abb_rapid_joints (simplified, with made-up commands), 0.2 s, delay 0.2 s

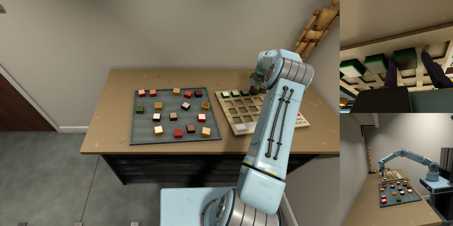R joints 28 61 6 58 -27 72 -48, 671 -284 37, -1 0 -100, 12 -99 0, 46. Torso joints 480. Base. Camera 16 183 662, 63 -1 -78, -2 -100 0
MoveAbsJ [27.7,61.3,6.4,58.1,-26.7,72.3,-48.2], v10, fine, tool0;
g_MoveTo 46.0;
Set_torso [480.3];
Set_base [0.0,0.0,0.0];

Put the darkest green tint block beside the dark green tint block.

MoveAbsJ [26.1,56.5,6.2,61.7,-26.7,73.7,-47.1], v200, fine, tool0;
Set_base [0.0,-0.2,0.0];
